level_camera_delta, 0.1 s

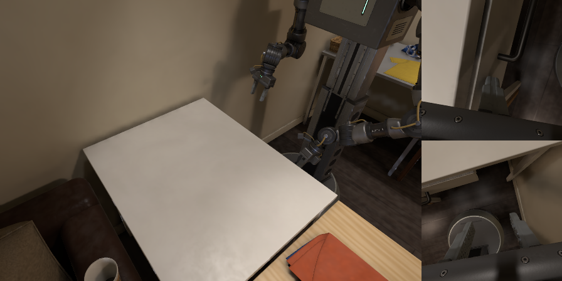R 241 714 1118, -23 97 -7, -57 -7 82, 60. L 386 879 759, -51 84 -17, 68 52 53, 0. Base. Camera 1627, 0 68 74, 100 0 0

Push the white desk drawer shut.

R499501499500500500500 L489499492499500502500 B500500500
